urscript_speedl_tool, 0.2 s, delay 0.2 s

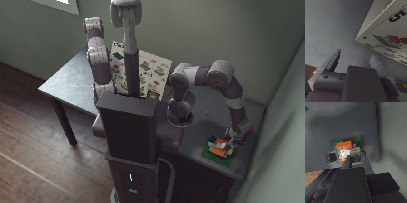R 404 1118 699, 10 97 20, 89 0 -46, 30. L -318 1152 1232, 0 100 0, 97 0 -23, 94. Base. Camera 1252, 0 75 66, 100 0 0

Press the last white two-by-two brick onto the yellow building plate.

speedl(in_tool([-0.004, -0.006, 0.021, 0.00, 0.00, 0.00]), a=5) # right
rq_move(200) # right
speedl(in_tool([0.000, 0.000, 0.000, 0.00, 0.00, 0.00]), a=5) # left
rq_move(0) # left
set_base([0.000, 0.000, 0.00])
